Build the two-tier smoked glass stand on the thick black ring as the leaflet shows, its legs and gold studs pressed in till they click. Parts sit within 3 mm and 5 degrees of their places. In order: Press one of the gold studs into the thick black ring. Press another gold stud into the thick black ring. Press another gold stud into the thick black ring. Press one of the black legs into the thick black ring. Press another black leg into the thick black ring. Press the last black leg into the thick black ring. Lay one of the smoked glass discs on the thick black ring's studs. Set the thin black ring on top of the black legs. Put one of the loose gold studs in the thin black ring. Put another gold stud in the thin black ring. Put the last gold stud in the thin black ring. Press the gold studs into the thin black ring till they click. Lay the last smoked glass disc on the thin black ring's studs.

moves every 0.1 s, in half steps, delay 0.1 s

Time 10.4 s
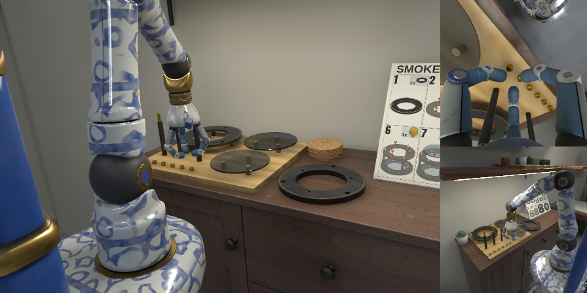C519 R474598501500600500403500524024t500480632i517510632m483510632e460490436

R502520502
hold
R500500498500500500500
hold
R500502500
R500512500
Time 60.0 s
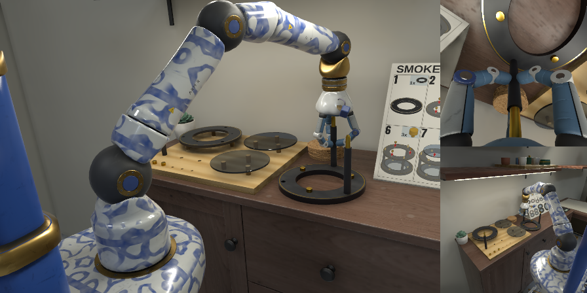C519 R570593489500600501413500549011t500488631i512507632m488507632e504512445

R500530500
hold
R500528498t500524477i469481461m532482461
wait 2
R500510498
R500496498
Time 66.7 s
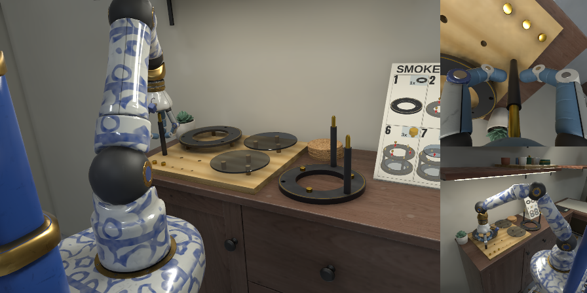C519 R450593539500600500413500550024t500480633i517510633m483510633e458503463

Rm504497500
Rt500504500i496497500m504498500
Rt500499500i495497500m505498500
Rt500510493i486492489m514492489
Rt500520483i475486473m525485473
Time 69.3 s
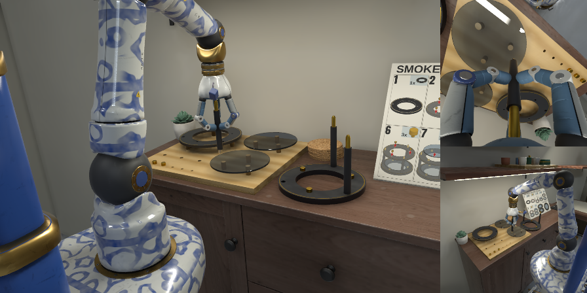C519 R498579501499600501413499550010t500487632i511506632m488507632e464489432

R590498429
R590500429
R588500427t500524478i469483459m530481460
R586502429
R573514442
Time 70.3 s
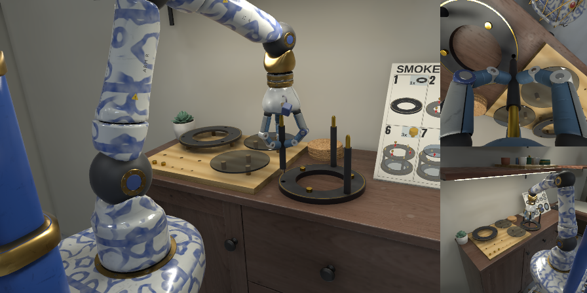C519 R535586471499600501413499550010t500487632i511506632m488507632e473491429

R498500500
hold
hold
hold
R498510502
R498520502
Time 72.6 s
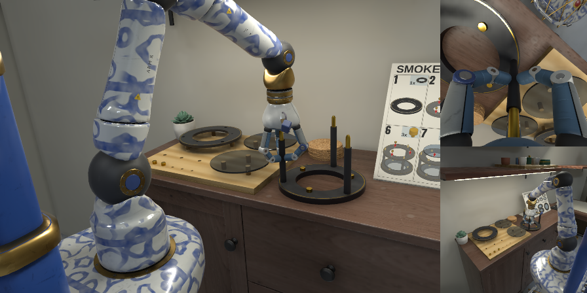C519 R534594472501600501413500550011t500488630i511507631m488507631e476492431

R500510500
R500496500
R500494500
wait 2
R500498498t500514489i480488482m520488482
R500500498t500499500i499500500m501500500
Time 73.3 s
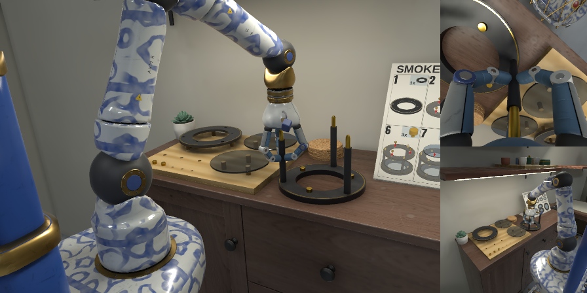C519 R534593472500600501413499550010t500487631i511507632m488507632e476492431

Ri501500500m499500500
Rt500498500i501501500m499501500
R500502500t500498500i502501500m499501500
Rt500497500i502501500m498501500
Rt500494500i506503500m495503500
Rm494503500
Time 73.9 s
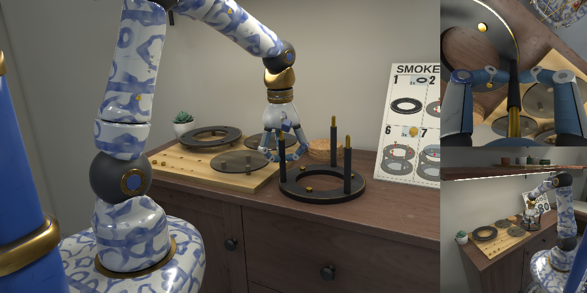C519 R534594471500600501413500550017t500484632i513508633m485509633e476492431

Rt500496501m497502500
hold
R500492500t500496501i503502500m498501500
R500472500t500491500i508504500m493504500
R500446500t500487503i512507504m488507504
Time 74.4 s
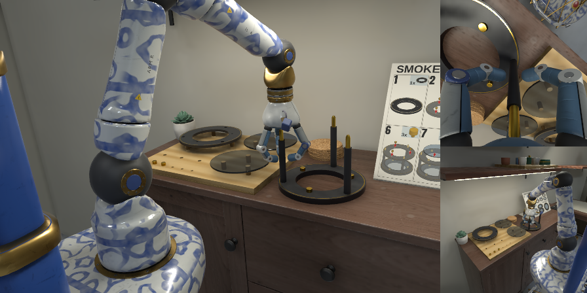C519 R534592471500600501413500550029t500477633i519511633m481511633e475492431

R500420500500502500500t500486507i513507507m488507507
R495408506i509505506m491505506
R482416518500502500500
R464436536498504502500
R444466554498504502500
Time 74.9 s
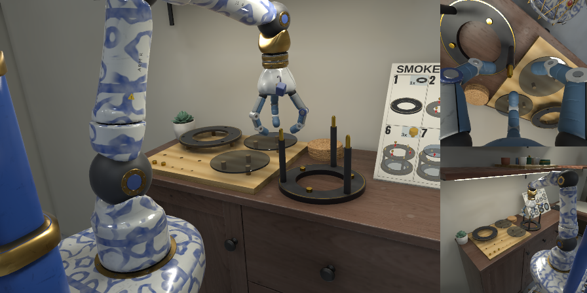C519 R532572474500600501414500552059t500462640i533519639m468519639e469489426

R432490567500504500500
R426502572500504500500
R430514571500504502500
R439540560500504502500
R453564545
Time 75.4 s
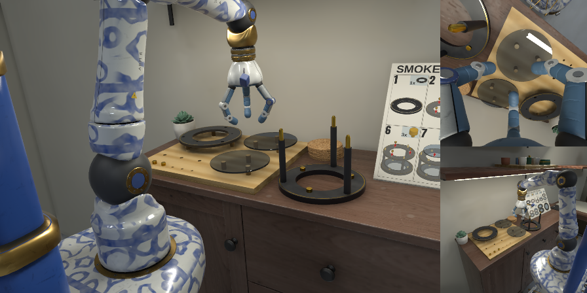C519 R513573493500600500417500555060t500462640i533519639m467519639e466489430

R471578527502502500500
R487576513502502500500
R496560504
R498540500
R500518500
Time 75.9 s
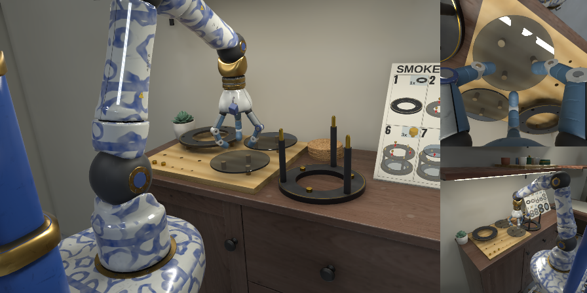C519 R509590497500600500417500556060t500462640i533519639m467519639e469491436

hold
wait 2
Rt500493502i506504503m494504503
Rt500471505i525515506m475515506
Rt500446497i543525500m457525500
Rt500440487i551529490m449529490
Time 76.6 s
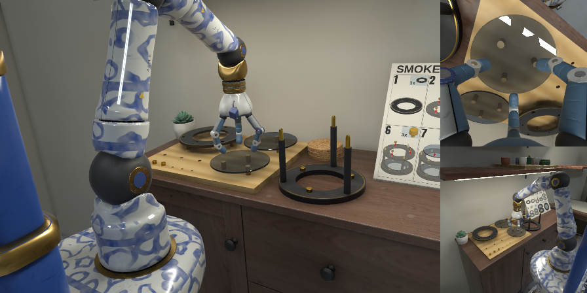C519 R509591497500600500417500556109t500435645i553531645m447531645e469491436

Rt500456483i542524483m458524483
Rt500478488
Rt500488491
hold
hold
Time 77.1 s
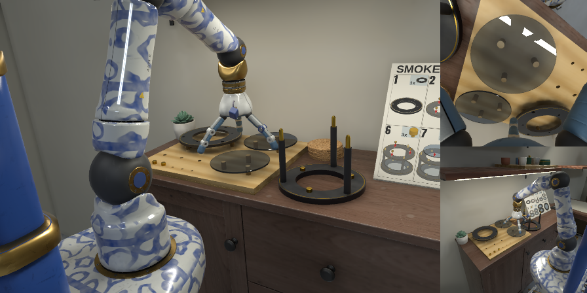C519 R509591497500600500417500556142t500391628i594555629m406555630e469491436

R500520500t500501500i498499501m502499501
R500540498t500507506i493496505m507496505
R502546498t500512510i489493509m511493509
R500538498t500512510i490494508m510494508
R500528500t500506504i496498502m504498502
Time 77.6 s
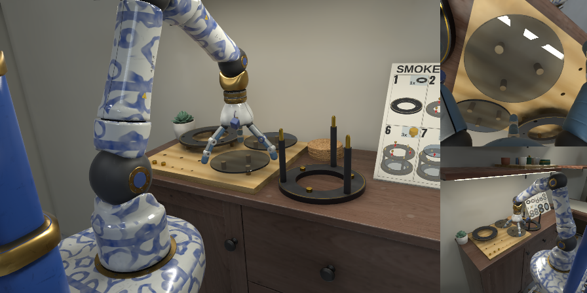C519 R509599497500600500417500556142t500401636i585549637m415549637e472493439

R500520500t500505504i498499501m502499501
R500512500t500504503i495497504m505497504
R500506500i496498503m504498503
R500502500t500505503i496497503m504497503
Rt500504503i495497504m505497504
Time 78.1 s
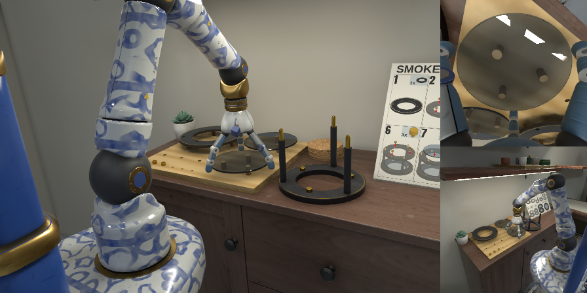C519 R509602497500600500417500556142t500407640i580546640m420546640e473493440

Rt500504503i496498503m504498503
Rt500503502i496498503m504498503
Rt500504502i500500499m505497503
Rt500507502i488493505m511494505
Rt500515505i476486509m523487508
Rt500523506i465480510m533481508
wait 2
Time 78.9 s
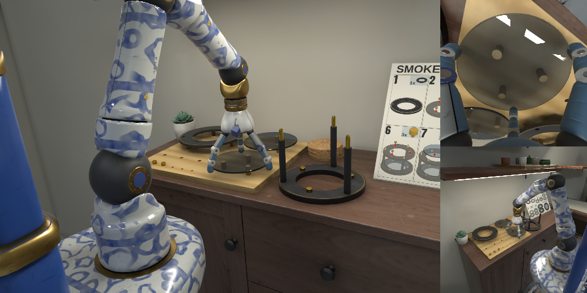C519 R509602497500600501417499556142t500413643i576544643m425542644e473493440

R500486500m531483508
R500470500
R500448500
R500428500
R500408500
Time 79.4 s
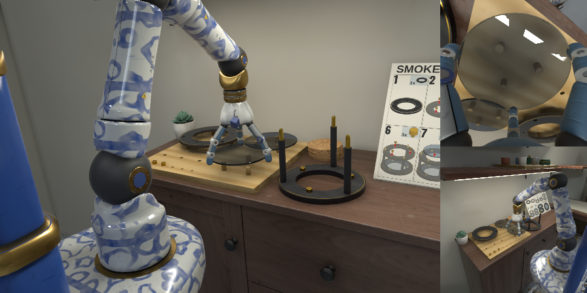C519 R509592497500600500417500556142t500413643i576544643m426542644e470491436

R504396498
R519396490
R541408478
R568440465t500522507m531485508
R588472453
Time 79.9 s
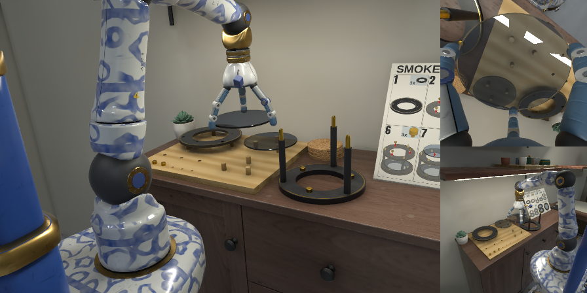C519 R515570493500600501417500556142t500413643i576544643m426542644e466489430

R598492448
R600498447
R600500447
R598500448
R592500450
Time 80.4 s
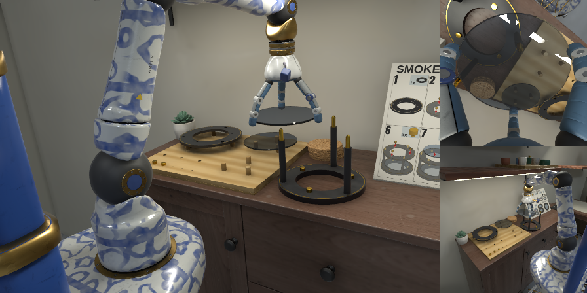C519 R543568478499600500417499556142t500413643i576544643m426543644e477492432

R581500457e541518515
R560504466
R541508478
R521506488
hold
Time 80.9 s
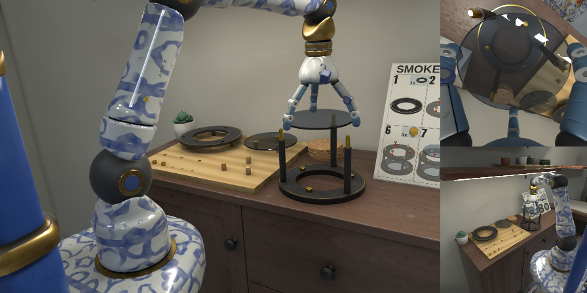C519 R557570470499600500417499556142t500413643i576544643m426543644e485496434

hold
R498498500
hold
R500506498
R500514498
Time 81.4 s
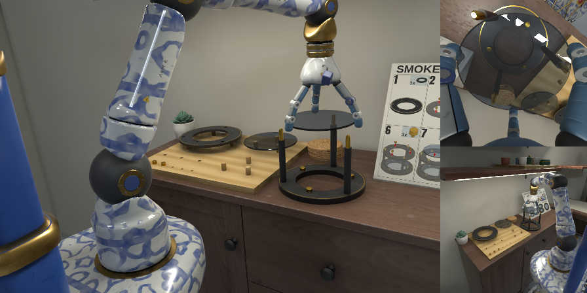C519 R557570470500600500417500556142t500413643i576544643m426543644e485496434

R500528498
R500540500
R500552500
R498562500
R498574500t501523506i466480509m530485507
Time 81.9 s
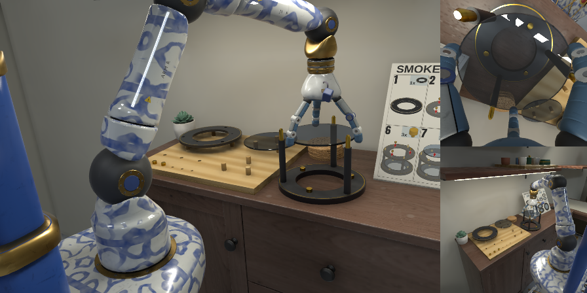C519 R557582470500600500417500556142t500413643i576544643m426543644e487497435

R498582500
R500576500
R500564500
R500544500
R498528498
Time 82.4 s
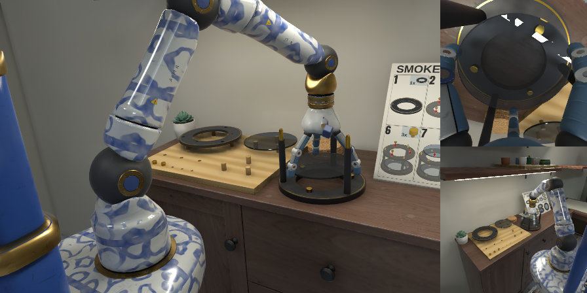C519 R557601470500600500417500556142t500413643i577544643m426543644e493501438

R498512498
R500502500
hold
R500498500t501522506
hold
R500504500t501522506m529485508
R502510502t501522507i465480509
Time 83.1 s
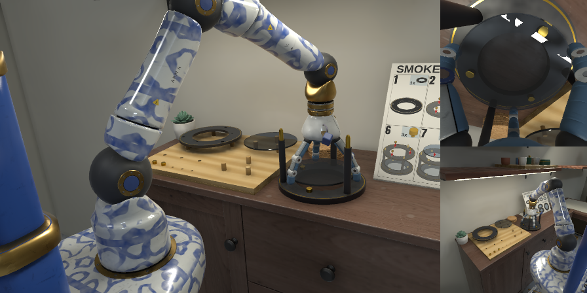C519 R557603470500600500417500556142t500413643i577544643m426543644e493501439

R502512502t501522507
R502508500t501522507
R500504498t501522506
Rt501523506
R498498500t501522506
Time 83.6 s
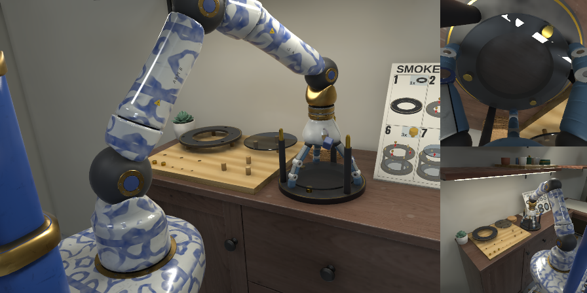C519 R558605470500600500417500556142t500413643i576544643m426543644e494502439

Rt501522506
Rt501522506
Rt501522506
R500500500t501511504i483490507m515493506
Rt500500501i500500501m500500501
Rt500499499i501500499m499500499
Rt500499499i501500499m499500499
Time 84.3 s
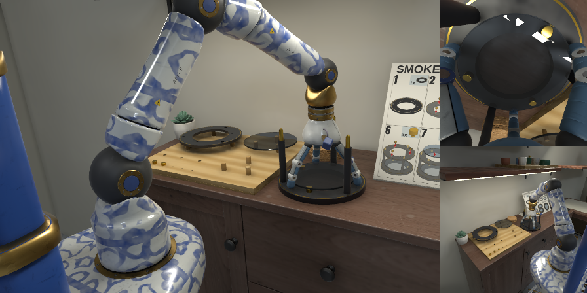C519 R558606470500600500417500556142t500412643i578545642m424544643e494502439

Rt500499498i501500498m499501498
Rt500498498i502501498m498501498
Rt500494496i504503496m495503496
Rt500495497i504503497m496503497
Rt500497499i502501499m497502499
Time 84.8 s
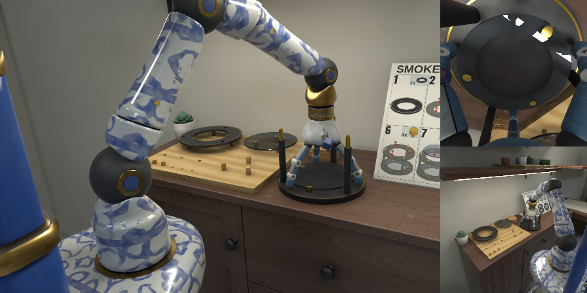C519 R558606470500600500417500556142t500408639i581546639m421546640e494502439

Ri500500501m499501500
hold
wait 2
R500482500
R500462500
R500440500
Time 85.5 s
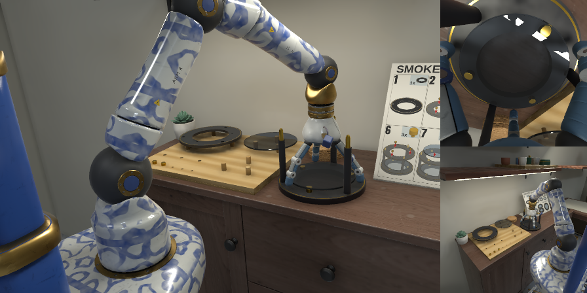C519 R557602470500600500417500556142t500406639i582547639m419547639e493501438

R500422500t500503502i497498502m503498502
R500404500t500508506i492496506m508495506
R500392500t500512507i489494507m511493507
R498388504t500511506i490494506m511494506
R489394511t500510502i489494503m511494503
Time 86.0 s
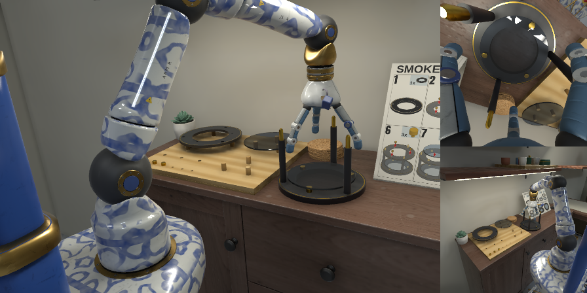C519 R557577471500600500417500556142t500417646i573542645m428541646e486496434

R460430536t500507501i491495501m509495501
R433466563500496502500i489494500m510494500
R417490577500490504500t500503500i490494500m510494500
R413498577501486506500t500504500i490494500m510494500
R413500577501484506500t500509500i490494500m510494500
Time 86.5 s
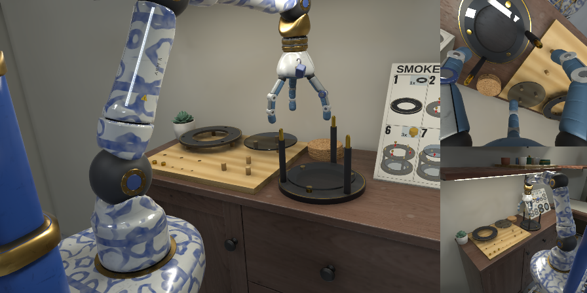C519 R543567484499600500415499553124t500425647i559534647m442534647e480494435

R413502575501484506500t500510500i496498500m504498500
R415504577503484508500t500510500i496498500m504498500
R415506577503484508500t500509500i498499500
R417508577503482506500t500502500m501499500
R415510575503482506500t500503500i490494500m510494500
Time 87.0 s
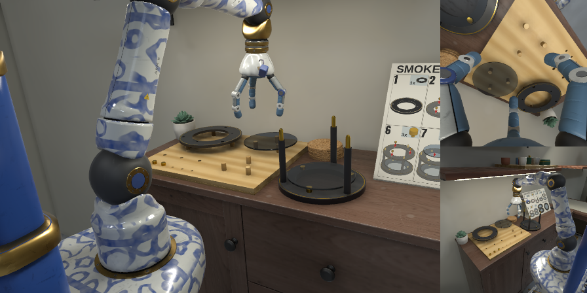C519 R518568506493600501408493538103t500439647i551529647m449529647e475494440

R415514575503484506500t500499500i499499500m501499500
R417516575501484506500t500502500i499499500m501500500
R417518577501484506500t500503500i504502500m496502500
R417518575503484506500e491520547
R417518575503484506500e488522551
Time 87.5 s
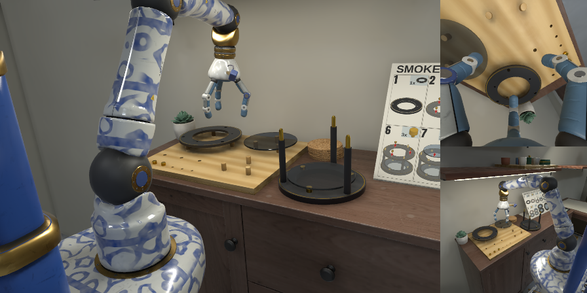C519 R498572524488599501404488525098t500441647i549528647m451528647e474497449

R415518575503482506500
R417520577503482506500
R417520577503484506500
R417520575503484506500
R419522574503484506500
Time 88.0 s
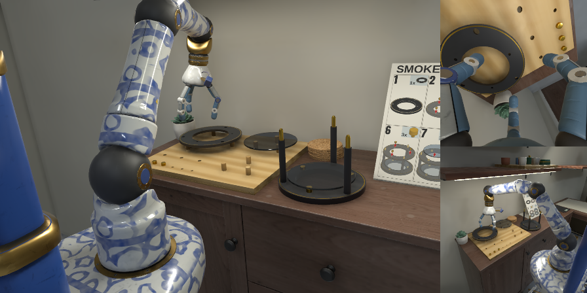C519 R476577545483599500402483510099t500442647i550528647m450528647e471505463

R429534565503488506500
R442546552502492504500
R466548533
R484542514
R498524504
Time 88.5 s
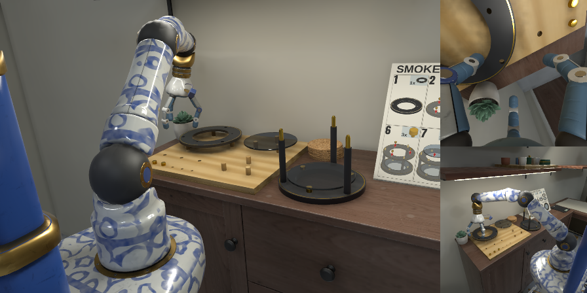C519 R461587558480598499402480501099t500442647i550528647m450528647e467518477

R500508500
hold
R500500500502500500500
hold
hold
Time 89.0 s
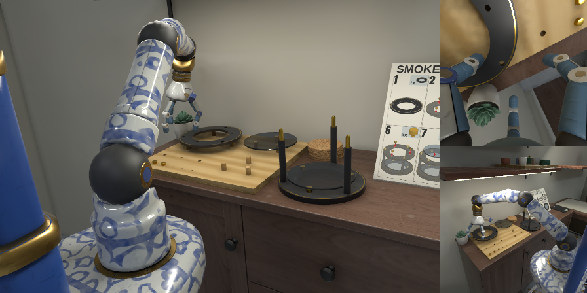C519 R460590558479598500402479501099t500442647i550528647m450528647e468518478

R502514496
R502528496
R502534498502498500500
R500532498t500501500
R500524498
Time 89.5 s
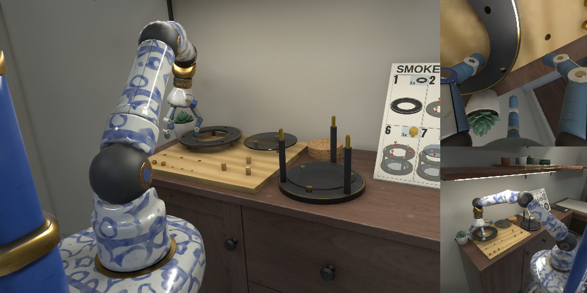C519 R461596558479598501402479500099t500442647i550529647m450528647e468518478

R500518500t500504500i498499500m502499500
R500512500t500505500i496498500m504498500
hold
R500502500i496498500m504498500
Ri496498500m504498500
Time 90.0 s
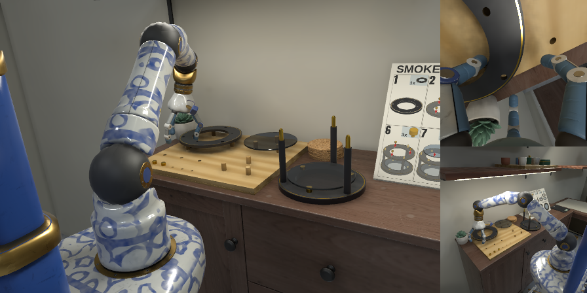C519 R461599558479598501402479500091t500447647i547527647m454527647e469519478

Rt500501500i496498500m504498500
Rt500503500i496497500m504498500
Ri496497500m504498500
Rt500504500i496497500m504498500
Rt500499500i496498500m504497500
